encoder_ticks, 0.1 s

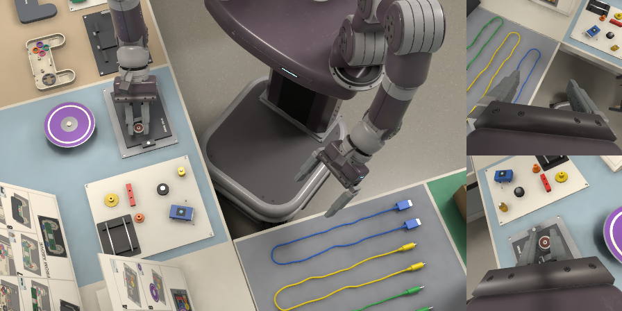R joints 12 38 17 127 129 43 -3, 440 -146 35, 50 43 -75, 66 -75 0, 24. L joints 43 3 39 136 122 41 -3, 343 285 105, 65 -14 -74, -28 -96 -7, 94. Torso joints 688. Base. Camera 905 417 1521, -34 -21 -92, -61 79 4
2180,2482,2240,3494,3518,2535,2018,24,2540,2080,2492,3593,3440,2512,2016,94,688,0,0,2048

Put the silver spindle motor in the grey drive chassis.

2179,2485,2243,3491,3523,2537,2014,0,2540,2080,2492,3593,3440,2512,2016,94,688,0,0,2048
